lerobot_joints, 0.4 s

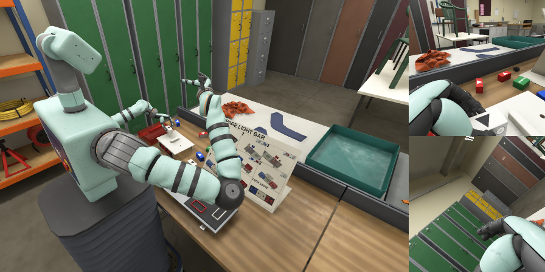R joints 37 62 -10 130 -110 34 -83, 412 -109 517, -5 99 12, 100 6 -4, 81, tips 13 -10 103, 18 89 104, 3 90 105. L joints 19 32 -6 90 94 -75 29, 491 203 106, -14 -67 -73, -98 22 -1, 21, tips 13 -17 105, 17 -51 106, 3 -51 106. Torso joints 354. Base. Camera -142 -709 806, 59 57 -57, 69 -72 -1
{"right_j1.pos": 36.7, "right_j2.pos": 61.8, "right_j3.pos": -9.5, "right_j4.pos": 129.9, "right_j5.pos": -109.6, "right_j6.pos": 33.7, "right_j7.pos": -83.4, "right_grip.pos": 100, "right_thumb_x.pos": 12.6, "right_thumb_y.pos": -10.3, "right_thumb_z.pos": 103.3, "right_index_x.pos": 17.8, "right_index_y.pos": 89.0, "right_index_z.pos": 104.3, "right_middle_x.pos": 3.4, "right_middle_y.pos": 89.6, "right_middle_z.pos": 105.3, "left_j1.pos": 18.7, "left_j2.pos": 31.7, "left_j3.pos": -6.0, "left_j4.pos": 90.0, "left_j5.pos": 93.6, "left_j6.pos": -74.7, "left_j7.pos": 28.8, "left_grip.pos": 26, "left_thumb_x.pos": 12.5, "left_thumb_y.pos": -17.1, "left_thumb_z.pos": 104.8, "left_index_x.pos": 17.1, "left_index_y.pos": -50.9, "left_index_z.pos": 105.8, "left_middle_x.pos": 3.3, "left_middle_y.pos": -51.0, "left_middle_z.pos": 105.6, "t1.pos": 354.5, "forward.pos": 0.0, "left.pos": 0.0, "turn_left.pos": 0.0}

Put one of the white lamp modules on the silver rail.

{"right_j1.pos": 36.7, "right_j2.pos": 61.8, "right_j3.pos": -9.5, "right_j4.pos": 129.9, "right_j5.pos": -109.7, "right_j6.pos": 33.7, "right_j7.pos": -83.3, "right_grip.pos": 100, "right_thumb_x.pos": 12.6, "right_thumb_y.pos": -10.3, "right_thumb_z.pos": 103.3, "right_index_x.pos": 17.8, "right_index_y.pos": 89.0, "right_index_z.pos": 104.3, "right_middle_x.pos": 3.4, "right_middle_y.pos": 89.6, "right_middle_z.pos": 105.3, "left_j1.pos": 20.2, "left_j2.pos": 34.5, "left_j3.pos": -9.6, "left_j4.pos": 88.5, "left_j5.pos": 109.0, "left_j6.pos": -85.9, "left_j7.pos": 19.9, "left_grip.pos": 8, "left_thumb_x.pos": 13.9, "left_thumb_y.pos": -31.8, "left_thumb_z.pos": 102.0, "left_index_x.pos": 16.8, "left_index_y.pos": -41.9, "left_index_z.pos": 103.0, "left_middle_x.pos": 3.5, "left_middle_y.pos": -45.9, "left_middle_z.pos": 103.7, "t1.pos": 354.5, "forward.pos": 0.1, "left.pos": 0.0, "turn_left.pos": 0.0}
